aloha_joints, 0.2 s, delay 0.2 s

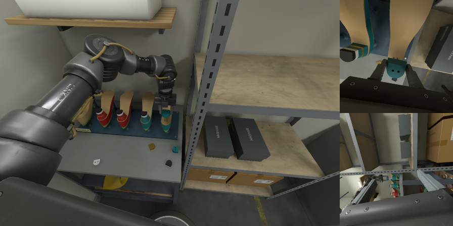R joints -48 2 -12 65 16 79 -89, 75 -215 -26, 99 9 10, 11 -11 -99, 110. L joints 99 9 -124 68 -62 20 -21, 627 161 202, 0 0 -100, 14 -99 0, 51. Torso joints 847. Base. Camera 128 18 743, 67 16 -73, 23 -97 0
[1.729, 0.161, -2.170, 1.186, -1.084, 0.351, -0.367, 0.47, -0.831, 0.029, -0.213, 1.126, 0.287, 1.371, -1.558, 1.00, 0.847, 0.000, 0.000, 0.000]

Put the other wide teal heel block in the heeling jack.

[1.715, 0.159, -2.173, 1.177, -1.077, 0.345, -0.367, 0.43, -0.831, 0.029, -0.214, 1.127, 0.287, 1.370, -1.558, 1.00, 0.847, 0.000, 0.000, 0.000]
